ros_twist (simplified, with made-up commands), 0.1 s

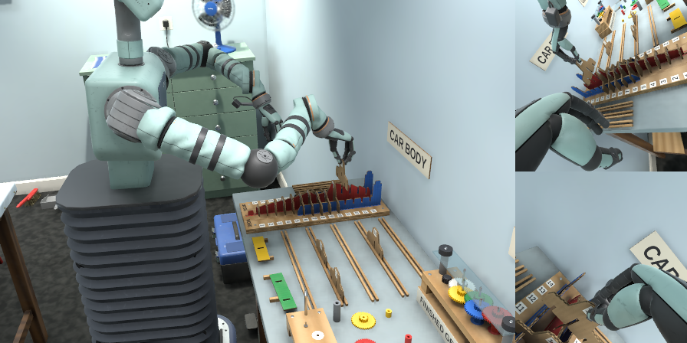R 585 -24 144, 7 0 -100, 99 12 7, 0, tips 12 33 104, 17 45 105, 4 45 106. L 407 193 137, 0 0 -100, -70 71 0, 30, tips 12 -18 105, 18 -60 106, 4 -61 105. Base. Camera 265 -1309 751, 5 90 -43, 100 -8 -5

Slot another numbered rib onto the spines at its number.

right_twist: {linear: {x: -0.002, y: -0.001, z: -0.093}, angular: {x: 0.00, y: 0.00, z: 0.00}}
right_gripper: {position: 0.001}
right_thumb: {thumb_x: 0.000, thumb_y: 0.000, thumb_z: 0.000}
right_index: {index_x: 0.000, index_y: 0.000, index_z: 0.000}
right_middle: {middle_x: 0.000, middle_y: 0.000, middle_z: 0.000}
left_twist: {linear: {x: 0.000, y: 0.000, z: 0.000}, angular: {x: 0.00, y: 0.00, z: 0.00}}
left_gripper: {position: 0.030}
left_thumb: {thumb_x: 0.000, thumb_y: 0.000, thumb_z: 0.000}
left_index: {index_x: 0.000, index_y: 0.000, index_z: 0.000}
left_middle: {middle_x: 0.000, middle_y: 0.000, middle_z: 0.000}
cmd_vel: {linear: {x: 0.000, y: 0.000}, angular: {z: 0.00}}
